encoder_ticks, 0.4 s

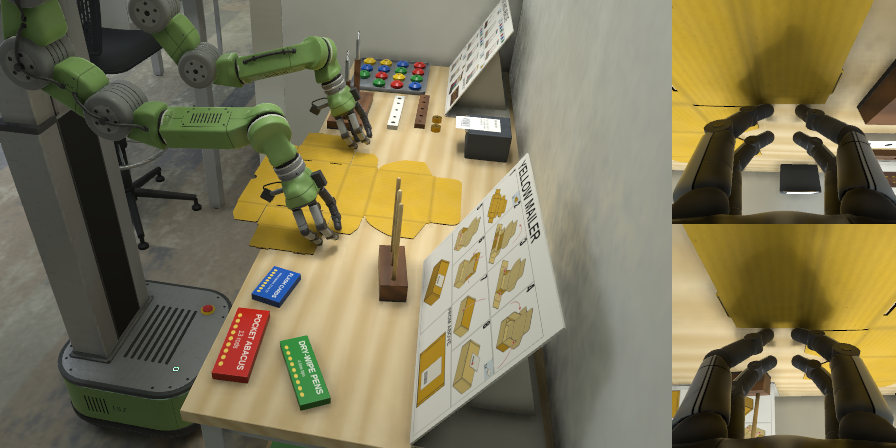R joints 1 -15 60 51 23 -80 -68, 607 -203 874, 47 0 -88, 0 100 0, 18, tips 19 -18 147, 18 16 147, -18 17 147, -18 -17 147. L joints 5 2 21 82 30 -92 -67, 610 231 874, 47 0 -88, 1 100 0, 23, tips 18 20 147, 18 -19 147, -18 -19 147, -18 19 147. Torso joints 771. Base. Camera 800 -1158 1583, -15 80 -58, 98 19 2
2057,1876,2734,2625,2311,1136,1275,18,19,-18,147,18,16,147,-18,17,147,-18,-17,147,2101,2076,2288,2982,2389,996,1281,23,18,20,147,18,-19,147,-18,-19,147,-18,19,147,771,0,0,2048

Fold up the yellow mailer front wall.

2067,1884,2835,2610,2390,990,1426,65,19,-41,147,18,42,147,-18,41,147,-18,-41,147,2060,2009,2365,3063,2426,864,1381,66,18,41,147,18,-42,147,-18,-41,147,-18,41,147,771,0,0,2048
